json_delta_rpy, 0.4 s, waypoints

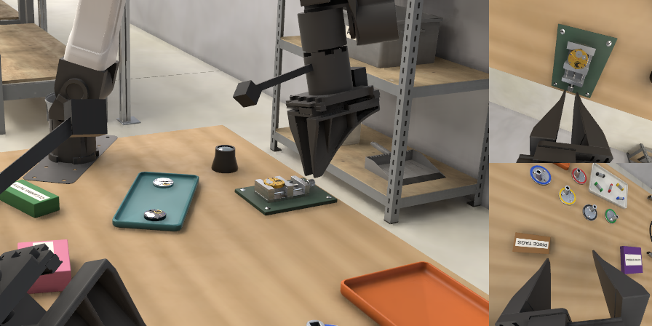R 313 -312 113, 58 18 -79, 76 -47 44, 75. L 396 255 33, 22 -10 -97, -60 77 -22, 18. Camera 450 -722 397, -13 93 -35, 99 16 4

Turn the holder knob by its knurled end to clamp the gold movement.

{"right": {"position": {"x": 0.0, "y": 0.1, "z": 0.1}}, "left": {"position": {"x": 3.0, "y": -7.0, "z": -0.7}, "rotation": {"roll": 21.2, "pitch": 15.8, "yaw": 2.8}, "grip": 0.27}}
